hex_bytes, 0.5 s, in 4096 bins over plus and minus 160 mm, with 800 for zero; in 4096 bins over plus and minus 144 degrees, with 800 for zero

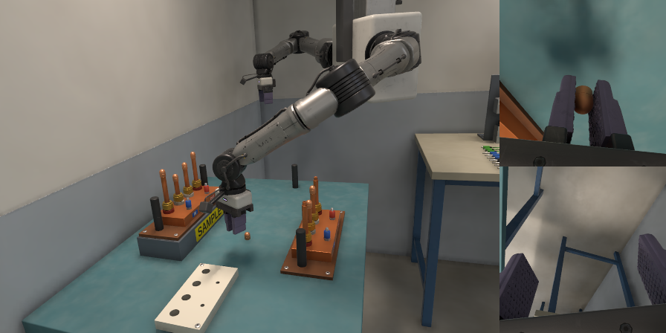R 60 196 1637, 0 100 0, -19 0 98, 94. L -70 426 830, -1 100 -1, -66 0 75, 16. Base. Camera 519, -2 30 95, 100 8 0

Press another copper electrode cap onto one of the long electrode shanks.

8008008008008008000004403CE3B3800800800FFF800800800
